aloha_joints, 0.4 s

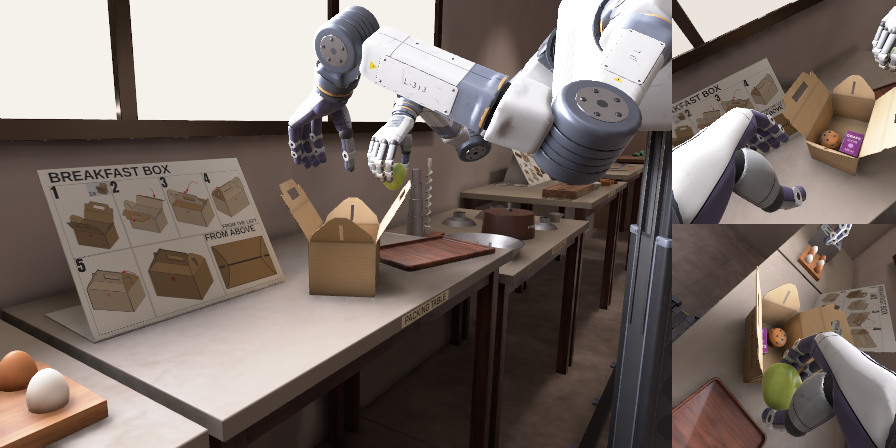R joints 38 36 -42 120 57 -82 -4, 465 -94 1024, 2 -7 -100, 49 87 -6, 54, tips 16 12 124, 21 80 125, 4 80 125, -13 74 122, -28 76 109. L joints 39 45 -19 90 86 -82 -15, 566 261 1081, -16 -31 -94, -75 66 -8, 59, tips 15 -10 125, 21 -84 126, 4 -84 125, -12 -85 122, -27 -87 109. Torso joints 808. Base. Camera 457 1116 1138, 12 -97 -19, -99 -12 0
[0.678, 0.784, -0.333, 1.572, 1.495, -1.428, -0.268, 0.62, 0.015, -0.010, 0.125, 0.021, -0.084, 0.126, 0.004, -0.084, 0.125, -0.012, -0.085, 0.122, -0.027, -0.087, 0.109, 0.658, 0.637, -0.732, 2.090, 0.987, -1.434, -0.063, 0.56, 0.016, 0.012, 0.124, 0.021, 0.080, 0.125, 0.004, 0.080, 0.125, -0.013, 0.074, 0.122, -0.028, 0.076, 0.109, 0.808, 0.000, 0.000, 0.000]

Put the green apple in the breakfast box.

[0.677, 0.784, -0.332, 1.573, 1.496, -1.428, -0.268, 0.62, 0.015, -0.010, 0.125, 0.021, -0.084, 0.126, 0.004, -0.084, 0.125, -0.012, -0.085, 0.122, -0.027, -0.087, 0.109, 0.856, 0.350, -0.844, 1.768, 0.825, -1.605, 0.185, 0.41, 0.016, 0.026, 0.123, 0.021, 0.072, 0.125, 0.004, 0.074, 0.124, -0.013, 0.074, 0.122, -0.028, 0.076, 0.109, 0.808, 0.000, 0.000, 0.000]
